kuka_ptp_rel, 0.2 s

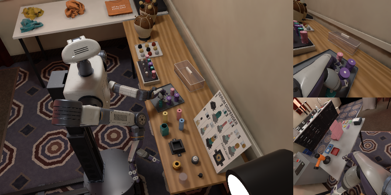R joints 2 144 -9 140 -94 81 49, 344 -495 433, 61 -61 -51, -79 -46 -41, 96, tips 15 -12 123, 21 106 124, 4 106 125, -13 107 122, -28 104 102. L joints -10 21 -22 111 -38 -62 132, 504 252 58, 75 -22 -63, -28 -96 0, 19, tips 15 -23 124, 16 -70 125, 7 -43 71, -10 -40 64, -21 -39 57. Torso joints 790. Base. Camera 375 -999 1439, -1 68 -74, 100 -3 -5

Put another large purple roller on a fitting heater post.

R: PTP_REL {A1 -0.06, A2 -0.04, A3 -0.06, A4 0.01, A5 -0.10, A6 -0.04, A7 0.07}
L: PTP_REL {A1 0.48, A2 0.35, A3 -0.32, A4 2.39, A5 0.75, A6 -3.11, A7 -0.92}
L: GRIP(3.6)
L: SET_thumb({thumb_x 0.1, thumb_y -1.7, thumb_z -0.2})
L: SET_index({index_x -0.3, index_y 2.4, index_z -0.1})
L: SET_middle({middle_x -0.2, middle_y -0.1, middle_z -2.7})
L: SET_ring({ring_x 0.1, ring_y 0.1, ring_z -2.3})
L: SET_little({little_x 0.7, little_y -0.1, little_z -1.2})
